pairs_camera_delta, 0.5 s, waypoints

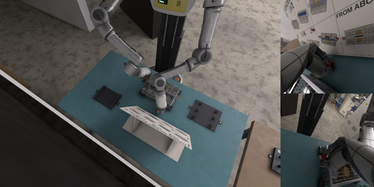R 32 -114 1110, 3 49 87, 86 -45 22, 8, tips 16 37 134, 27 61 135, 6 60 135, -11 46 60. L 133 118 1060, 3 49 87, -20 -85 49, 8, tips 16 -36 134, 25 -61 136, 6 -59 135, -11 -47 60. Base. Camera 1843, -3 -49 -87

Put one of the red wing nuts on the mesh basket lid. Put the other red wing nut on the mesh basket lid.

R: position x=+0 y=+2 z=+2 rotation rx=+0.3 ry=+3.4 rz=+5.8 grip=-8 thumb thumb_x=+1 thumb_y=+20 thumb_z=-7 index index_x=-4 index_y=-13 index_z=-5 middle middle_x=+0 middle_y=-7 middle_z=-3 ring ring_x=+0 ring_y=+0 ring_z=+0 | L: position x=+0 y=+1 z=+1 rotation rx=+0.1 ry=+0.1 rz=-0.1 grip=-8 thumb thumb_x=+0 thumb_y=-21 thumb_z=-7 index index_x=-3 index_y=+16 index_z=-7 middle middle_x=+0 middle_y=+5 middle_z=-2 ring ring_x=+0 ring_y=+0 ring_z=+0 | base forward=+0 left=+0 turn_left=+0.0
